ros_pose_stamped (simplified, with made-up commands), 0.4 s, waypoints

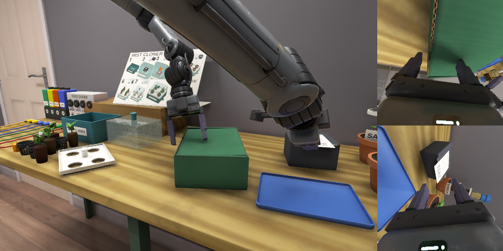R 507 -341 141, 82 36 -45, 28 42 86, 59. L 304 -102 95, -8 -45 -89, 83 -52 19, 84. Base. Camera 2 -665 294, 46 86 -24, 88 -48 -2
right_pose: {position: {x: 0.5070, y: -0.3413, z: 0.1411}, orientation: {x: 0.362, y: 0.770, z: 0.396, w: 0.344}}
right_gripper: {position: 0.0593}
left_pose: {position: {x: 0.3043, y: -0.1020, z: 0.0947}, orientation: {x: 0.861, y: 0.451, z: -0.144, w: 0.186}}
left_gripper: {position: 0.0843}
base: {forward: 0.0000, left: 0.0000, turn_left: 0.000}

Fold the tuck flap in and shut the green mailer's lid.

right_pose: {position: {x: 0.5591, y: -0.3331, z: 0.1211}, orientation: {x: 0.375, y: 0.767, z: 0.439, w: 0.281}}
left_pose: {position: {x: 0.3031, y: -0.1015, z: 0.0893}, orientation: {x: 0.861, y: 0.453, z: -0.147, w: 0.177}}
left_gripper: {position: 0.0844}
base: {forward: 0.0000, left: 0.0001, turn_left: 0.000}
